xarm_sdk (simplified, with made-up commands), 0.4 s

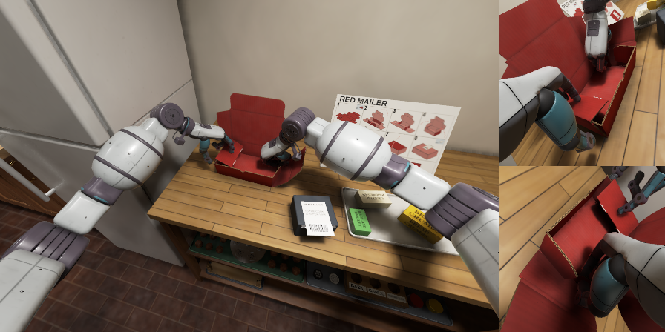R 772 -140 25, 21 -35 -91, 32 90 -28, 0, tips 24 44 133, 28 65 134, 9 55 78. L 789 101 75, 3 -15 -99, -45 88 -14, 49, tips 21 -12 153, 22 -109 154, 9 -54 92. Base. Head -2 44. Camera 192 -2 594, 71 -2 -70, -3 -100 0
right.set_servo_cartesian([772.1, -140.1, 25.5, -163.0, 17.5, 165.5])
right.set_gripper_position(0)
right.move_thumb(23.6, 43.7, 132.6)
right.move_index(28.0, 64.9, 133.9)
right.move_middle(8.8, 55.4, 78.4)
left.set_servo_cartesian([788.6, 101.4, 75.0, -171.7, -2.1, -153.4])
left.set_gripper_position(353)
left.move_thumb(21.4, -12.0, 153.1)
left.move_index(21.8, -109.4, 154.2)
left.move_middle(8.8, -54.2, 92.5)
base.move(0.0, 0.0, 0.0)
head.move(-1.6, 44.5)

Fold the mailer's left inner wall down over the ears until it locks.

right.set_servo_cartesian([773.1, -142.4, 17.6, -162.2, 17.3, 165.7])
right.move_thumb(26.4, 58.9, 126.5)
right.move_index(31.0, 52.0, 126.8)
right.move_middle(8.8, 55.5, 78.8)
left.set_servo_cartesian([777.9, 103.8, 73.9, -171.9, -2.4, -146.1])
left.set_gripper_position(410)
left.move_thumb(21.5, -6.8, 153.2)
left.move_index(21.8, -114.5, 154.2)
left.move_middle(8.8, -54.2, 92.6)
